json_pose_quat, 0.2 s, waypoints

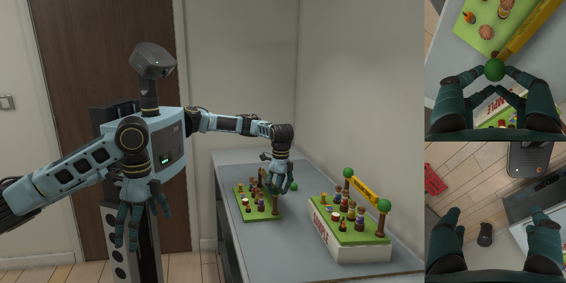R 280 -371 270, 0 0 -100, 0 100 0, 112, tips 19 -66 131, 19 66 131, -19 66 131, -19 -66 131. L 476 162 136, 0 0 -100, 39 92 0, 30, tips 18 22 130, 19 -24 131, -19 -7 126, -19 6 126. Base. Camera 675 -825 652, -41 86 -30, 91 41 -5
{"right": {"position": [0.280, -0.371, 0.270], "rotation": [0.001, 0.000, -1.000, -0.001], "gripper": 0.112, "thumb": [0.019, -0.066, 0.131], "index": [0.019, 0.066, 0.131], "middle": [-0.019, 0.066, 0.131], "ring": [-0.019, -0.066, 0.131]}, "left": {"position": [0.476, 0.162, 0.136], "rotation": [0.000, -0.200, -0.980, 0.001], "gripper": 0.030, "thumb": [0.018, 0.022, 0.130], "index": [0.019, -0.024, 0.131], "middle": [-0.019, -0.007, 0.126], "ring": [-0.019, 0.006, 0.126]}, "base": [0.000, 0.000, 0.000]}

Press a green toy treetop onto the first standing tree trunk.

{"right": {"rotation": [0.001, 0.000, -1.000, 0.000]}, "left": {"position": [0.477, 0.163, 0.136], "rotation": [-0.001, -0.200, -0.980, 0.000], "gripper": 0.037, "thumb": [0.018, 0.026, 0.130], "index": [0.019, -0.028, 0.131], "middle": [-0.019, -0.011, 0.126], "ring": [-0.019, 0.010, 0.126]}}
